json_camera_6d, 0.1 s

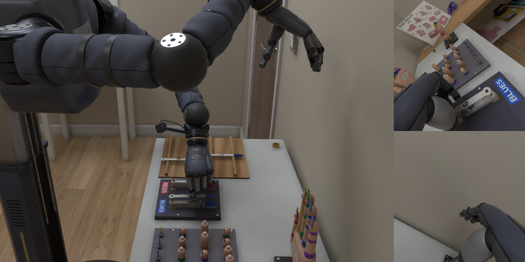R 212 -155 918, -1 89 45, 100 3 -5, 96, tips 15 -12 123, 21 106 124, 4 106 125, -13 107 122, -28 104 102. L -9 176 1097, 3 93 37, 0 -37 93, 3, tips 15 -34 124, 16 -58 125, 6 -44 71, -10 -41 64, -21 -39 58. Camera 699, 0 -89 -45
{"right": {"position": [0.212, -0.155, 0.918], "rotation": [0.061, -0.449, 0.891, 0.998, 0.032, -0.053], "gripper": 0.096, "thumb": [0.015, -0.012, 0.123], "index": [0.021, 0.106, 0.124], "middle": [0.004, 0.106, 0.125], "ring": [-0.013, 0.107, 0.122], "little": [-0.028, 0.104, 0.102]}, "left": {"position": [-0.009, 0.176, 1.097], "rotation": [-0.999, 0.034, 0.009, -0.004, -0.369, 0.929], "gripper": 0.003, "thumb": [0.015, -0.034, 0.124], "index": [0.016, -0.058, 0.125], "middle": [0.006, -0.044, 0.071], "ring": [-0.010, -0.041, 0.064], "little": [-0.021, -0.039, 0.058]}}

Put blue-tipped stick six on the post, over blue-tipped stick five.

{"right": {"position": [0.212, -0.155, 0.918], "rotation": [0.063, -0.449, 0.891, 0.998, 0.033, -0.054], "gripper": 0.096, "thumb": [0.015, -0.012, 0.123], "index": [0.021, 0.106, 0.124], "middle": [0.004, 0.106, 0.125], "ring": [-0.013, 0.107, 0.122], "little": [-0.028, 0.104, 0.102]}, "left": {"position": [-0.008, 0.177, 1.098], "rotation": [-0.999, 0.034, 0.009, -0.004, -0.369, 0.929], "gripper": 0.000, "thumb": [0.015, -0.035, 0.123], "index": [0.016, -0.057, 0.125], "middle": [0.006, -0.044, 0.071], "ring": [-0.010, -0.041, 0.064], "little": [-0.021, -0.039, 0.058]}}
